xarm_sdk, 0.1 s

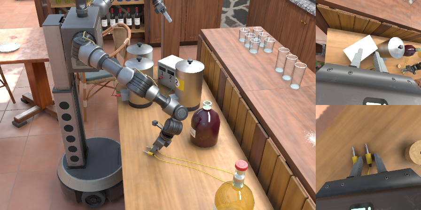R 422 -517 15, -44 24 -86, 48 88 0, 34. L 568 216 460, 57 -24 -79, -10 -97 22, 34. Base. Camera 353 -1828 1180, 6 83 -56, 100 -7 0
right.set_servo_cartesian([422.5, -517.4, 15.4, -180.0, -30.3, 151.2])
right.set_gripper_position(266)
left.set_servo_cartesian([568.3, 216.4, 460.2, 164.4, -35.2, 3.3])
left.set_gripper_position(263)
base.move(0.0, 0.0, 0.0)

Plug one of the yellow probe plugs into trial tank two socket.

right.set_servo_cartesian([422.6, -517.4, 14.2, -179.9, -30.3, 151.3])
right.set_gripper_position(4)
left.set_servo_cartesian([569.1, 216.4, 459.7, 164.4, -35.1, 3.3])
